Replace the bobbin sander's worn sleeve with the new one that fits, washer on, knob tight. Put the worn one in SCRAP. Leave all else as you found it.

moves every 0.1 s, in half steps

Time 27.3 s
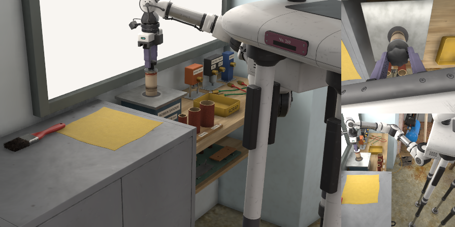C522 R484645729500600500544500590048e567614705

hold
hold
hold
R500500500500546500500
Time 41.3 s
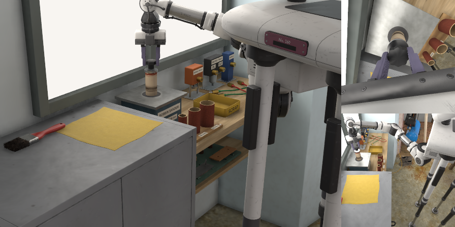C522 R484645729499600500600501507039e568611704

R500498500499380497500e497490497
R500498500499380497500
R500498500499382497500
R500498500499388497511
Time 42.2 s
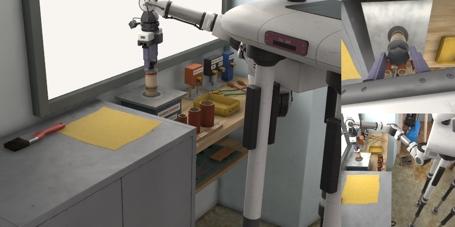C522 R484644729500600500544500590050e567612705

hold
R500500500502546501500
R500500500502592501500
R500500500502616501500
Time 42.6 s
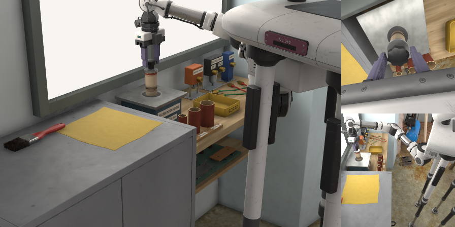C522 R484644729500600500575500566050e567611704

R500500500500618500500
R500500500500618500500
R500500500502620501500
R500500500502620501500
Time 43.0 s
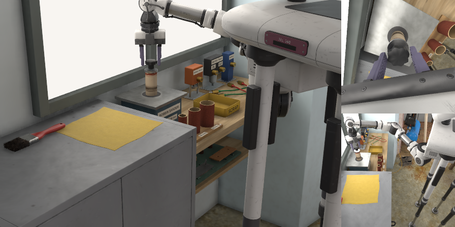C522 R484644729500600500599500489050e567608703

R500500500502618501500e506476491
R500500500501618503500
R500500500502618501500
R502500501500620500500
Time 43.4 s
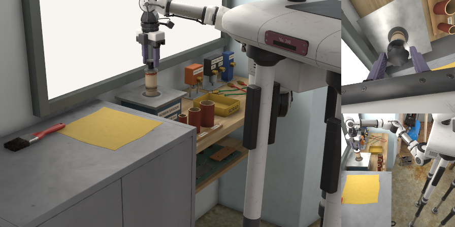C522 R484644729500600500560500420050e568604702

R500500500500620500500
R500500500502620501500
R501500498502618501500e502488494
R500500500502618501500e503498499
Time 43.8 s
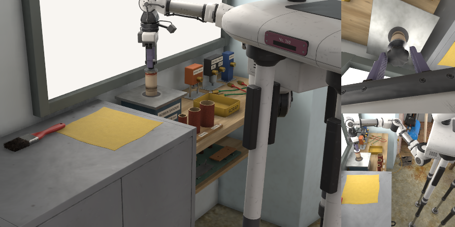C522 R484644729500600500491500400050e568600700

R500500500502618501500
R500500500502618501500e502502501
R500500500502620501500
R500500500500620500500e500502500
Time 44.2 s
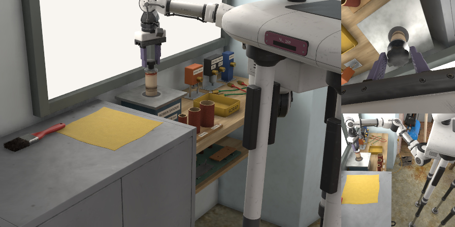C522 R484645729500600500421500439050e569600700

R500498500500618500500e499506502
R500500500502618501500
R500502500502620501500e501494498
R500500500502620501500e499502502
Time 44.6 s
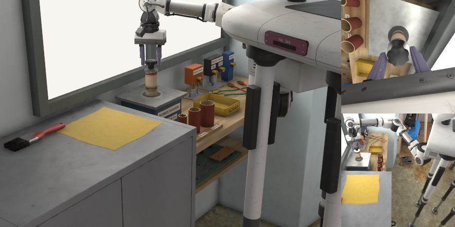C522 R484644729500600500404500528050e569600700

R500500500500618500500
R502500501500618500500e499504502
R500498500502618501500e499502502
R500500500502620501500
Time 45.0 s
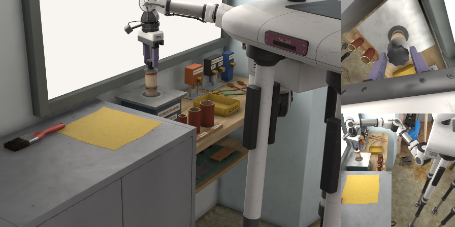C522 R484644729500600500455500589050e569601700

R500500500502612501500
R500500500500574500500
hold
hold
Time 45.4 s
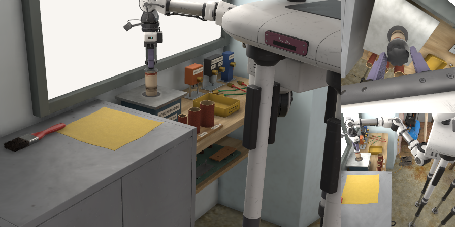C522 R484644729500600500496500600050e568598699

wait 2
R500500500500500500460
R500500500500500500460
R500500500500500500460
hold
R500500500500500500460
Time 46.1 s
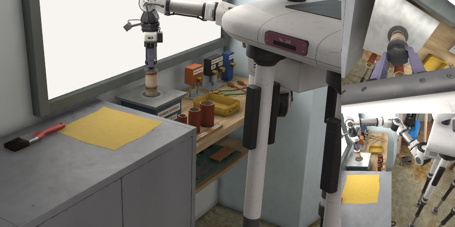C522 R484644729500600500496500600039e568598699

R500500500500500500490
R500500500500476500490
R500500500500432500490
R500500500498396499500
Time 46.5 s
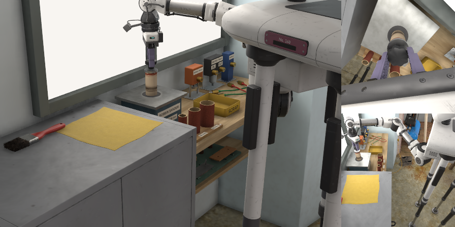C522 R484644729500600500477500597039e569599700

R500500500498384499500
R500500500498382499500
R500500500498382499500
R500500500498380499500
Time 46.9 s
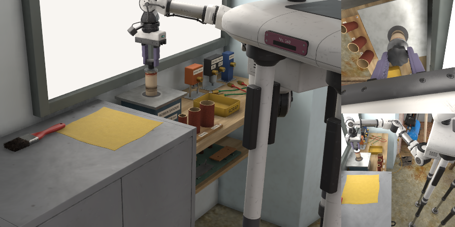C522 R484644729500600501419499558039e569603702

R501500498498382499500
R501500498499382497500
R501500498497382497500
R501500498497380497500e491524507
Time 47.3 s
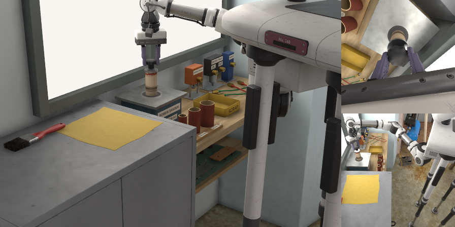C522 R484644729499600501405499470039e569607703

R501500498499380497500
R501500498499382497500
R501500498499382497500
R500500500499382497500
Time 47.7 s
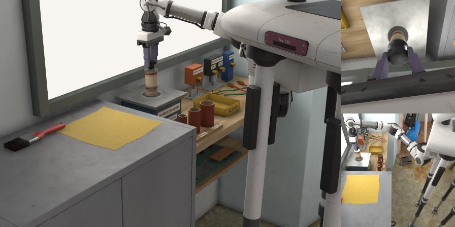C522 R484644729499600500457499410039e568611704

R500500500501380498500e501496498
R500500500501382498500
R500500500501382498500
R500500500501382498500
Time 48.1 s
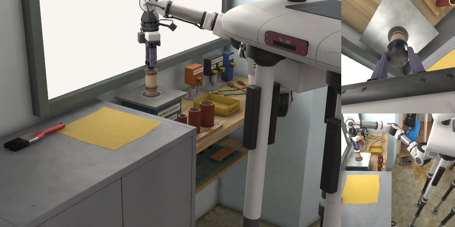C522 R484644729499600500537500407039e567611704

R500500500500380500500e501490498
R500500500500380500500
R500500500500382500500
R500500500499382497500
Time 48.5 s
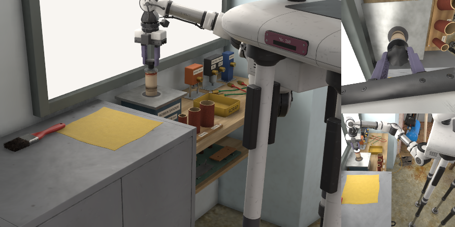C522 R484644729499600500593500464039e567611704

R500500500499382497500e499496497
R500498500498390499500e500480494
R500498500499406497500
R500498500500424500500
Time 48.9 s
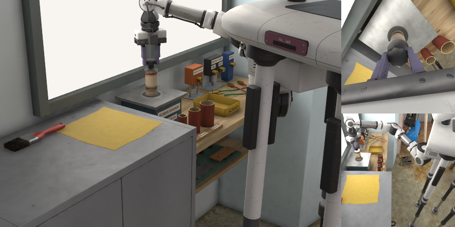C522 R484644729500600500593500538039e567610704

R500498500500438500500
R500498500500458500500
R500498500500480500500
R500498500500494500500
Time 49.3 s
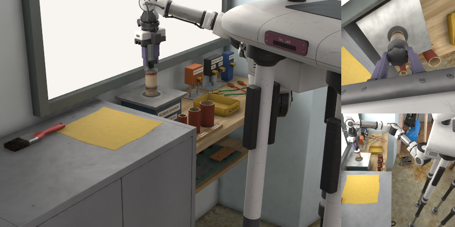C522 R484644729500600500577500564039e567611704

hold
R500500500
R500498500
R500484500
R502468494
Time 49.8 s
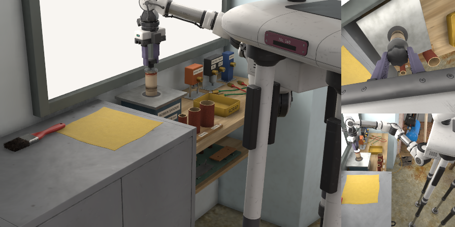C522 R484643729500600500576500565039e567610704

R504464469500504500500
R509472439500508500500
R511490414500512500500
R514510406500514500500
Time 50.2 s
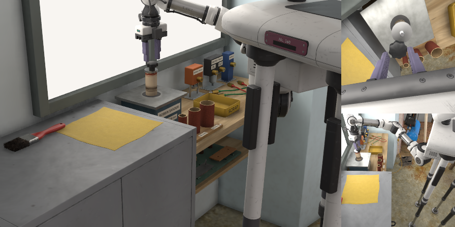C522 R485637721500600500578500562040e570607703

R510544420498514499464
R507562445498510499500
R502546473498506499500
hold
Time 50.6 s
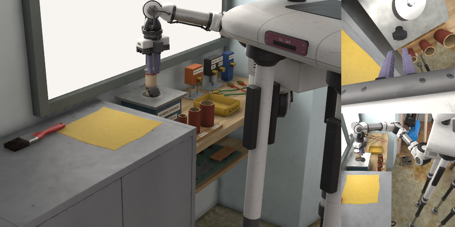C522 R487646707500600500583499555011e575610704

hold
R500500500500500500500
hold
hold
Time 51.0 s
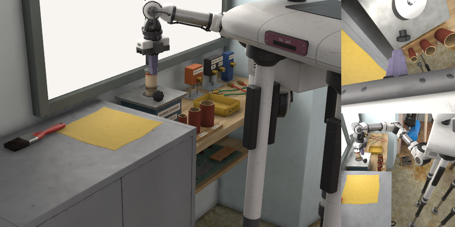C522 R487646707500600500583499555000e575610704

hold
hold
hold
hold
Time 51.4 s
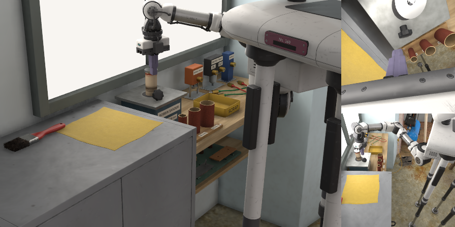C522 R487646707500600500583499555000e575610704

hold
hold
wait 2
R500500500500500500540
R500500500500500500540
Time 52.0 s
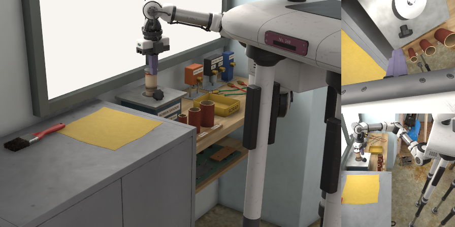C522 R487646707500600500583499555000e575610704

R500500500500500500540
R500500500500500500540
R500500500500500500540
R500500500500500500540
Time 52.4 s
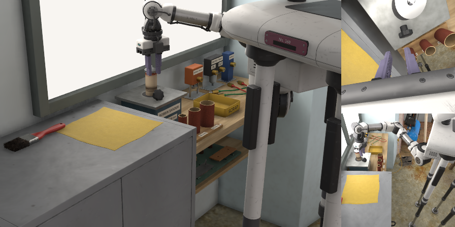C522 R487646707500600500583499555027e575610704

R500500500500500500539
hold
hold
hold
R499498502
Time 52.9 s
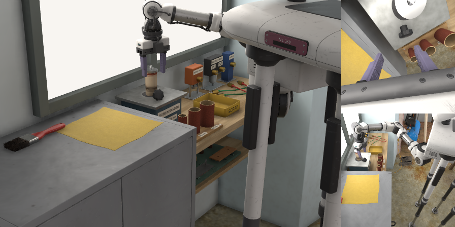C522 R487646707500600500583499555066e575610704

R497486518500502500500
R496474537500508500500
R496476543500518500500
R495488539500528500500
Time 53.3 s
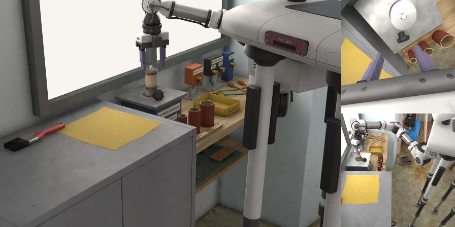C522 R486642713500600500588500548066e573608704

R494498536500534500500
R496500537502536501500
R496500537502536501500
R496500537500534500500
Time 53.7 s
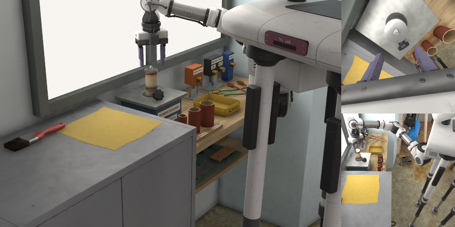C522 R485642721500600500597500525066e571607703

R495502539500534500500
R496504537500534500500
R496514531502534501500
R497522525502532501500
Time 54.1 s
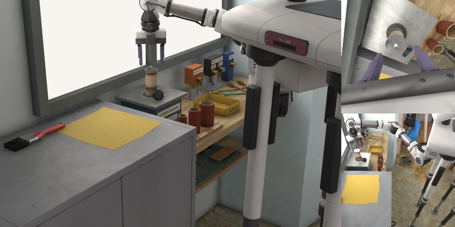C522 R484644728500600500600500501066e569607703

R498532516500522500500
R499536508
R499526502
hold
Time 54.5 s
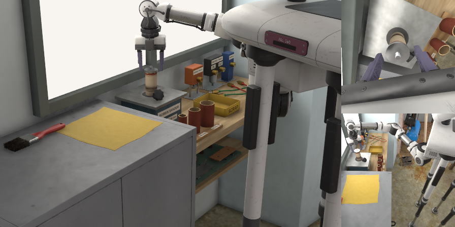C522 R484650729500600499600500494066e569610704

hold
hold
R500500500502500501460
R500500500502500501460
R500500500500500500460
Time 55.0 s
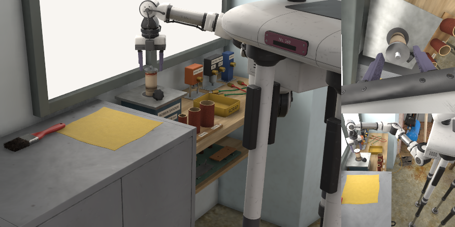C522 R484650729500600500600500494056e569610704

R500500500500500500460
R500500500501500498460
R500500500500500500490
R500496500500500500490
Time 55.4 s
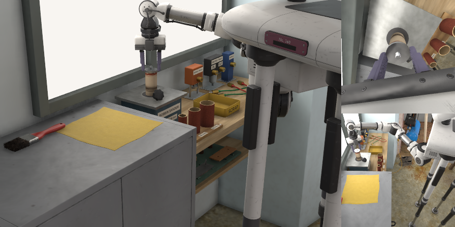C522 R484649729500600500600500494048e569610704

R500484500500500500490
R500470500500502500500
R500458500500506500500
R516456502500514500500
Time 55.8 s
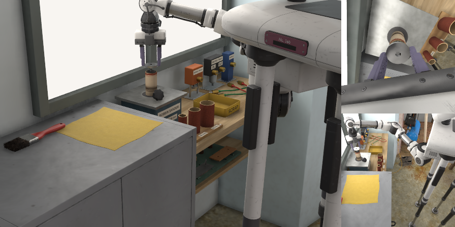C522 R484643729501600500600500491048e568608703

R548462504500526500500
R576478509500536500500
R592496513500538500500
R586520511500538500500
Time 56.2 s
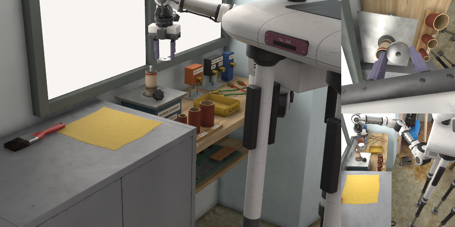C522 R497640731500600500596500471048e580604702

R570552509500538500500
R545578505498538499500
R520594504498538499500
R506596500500532500500
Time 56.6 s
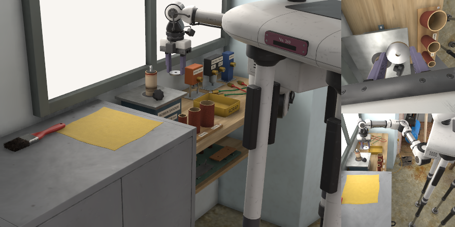C522 R507656732501600499583499444048e591609703

R501594498500518500500
R500582500500506500500
R498562499
R498538499
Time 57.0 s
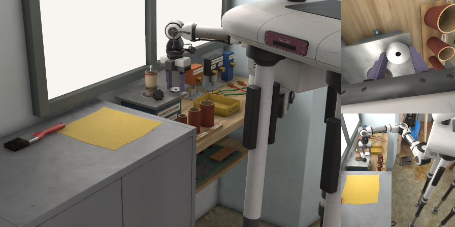C522 R507671732501600499580499440048e593617705

R500516500
hold
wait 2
R501500498500500500514
hold
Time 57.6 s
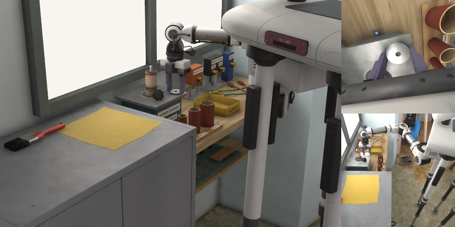C522 R507672732501600499580499440048e593618705

hold
hold
hold
hold
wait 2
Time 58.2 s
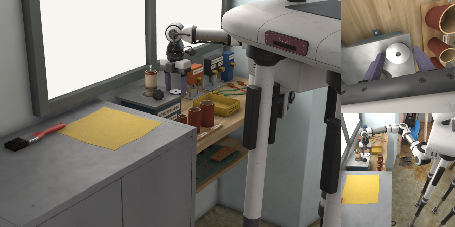C522 R507672732501600500580499440062e593618705

R499462502
R499426502
R500406500502490501500
R498410499500478500500
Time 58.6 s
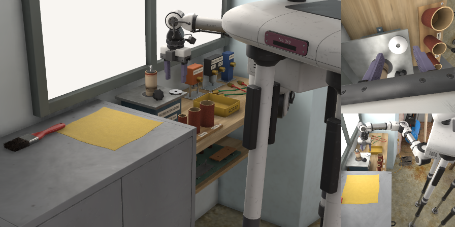C522 R507659732500600500582500443062e592612703

R492416499500468500500
R479422498498464499500
R461438495500462500500
R440456493500462500500
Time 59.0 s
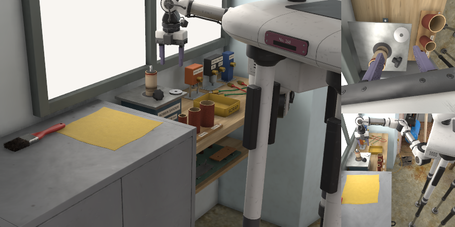C522 R503645732500600500593500463062e586607702

R428478491500462500500
R425494489501462498500
R428516491500460500500
R438534493500462500500
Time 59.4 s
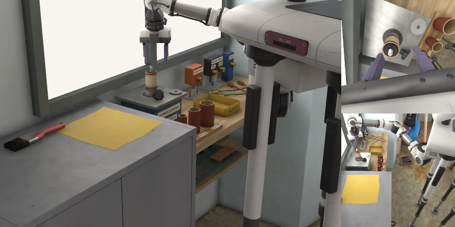C522 R489643730501600500599499489062e572607703

R465558497500470500500
R486570499500480500500
R500566500
R500550500
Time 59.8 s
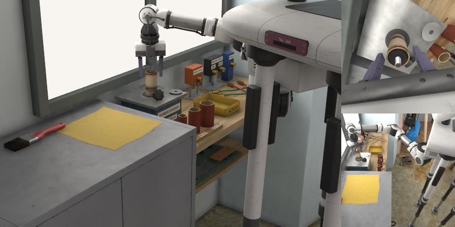C522 R484657729501600500600499505062e569613705

R502528501
hold
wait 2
R498500499500500500477
hold
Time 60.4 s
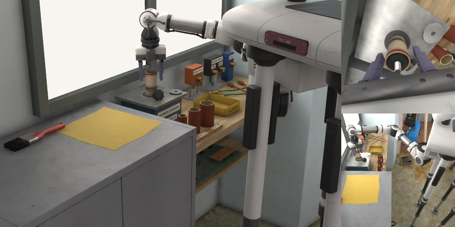C522 R484659729501600500600499505062e570615706

R500500500
hold
hold
hold
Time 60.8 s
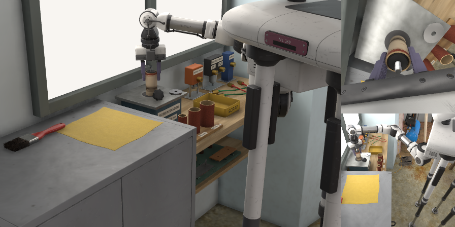C522 R484659729501600500600500505043e570615706

R500496500
R500476500
R500452500
R500428500
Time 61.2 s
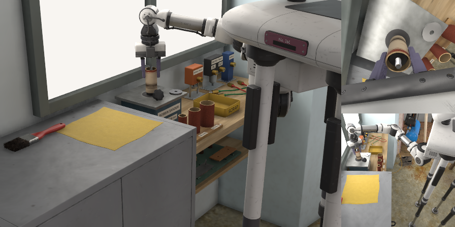C522 R484655729501600500600499505043e569613705

R502414501
R502404501
R504402501
R520406510
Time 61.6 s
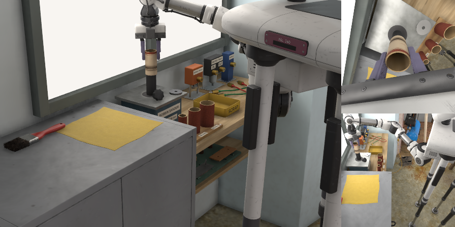C522 R484636729500600500600500505043e566605702

R542416523
R570450541
R588486550
R596514556
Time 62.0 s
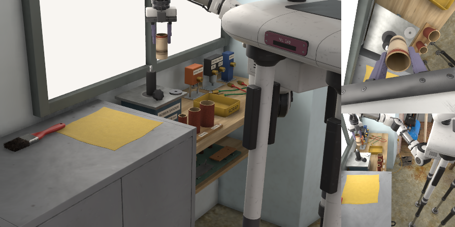C522 R496625736500600500600500505043e572600700

R596526556
R594534555
R594538555
R593540552
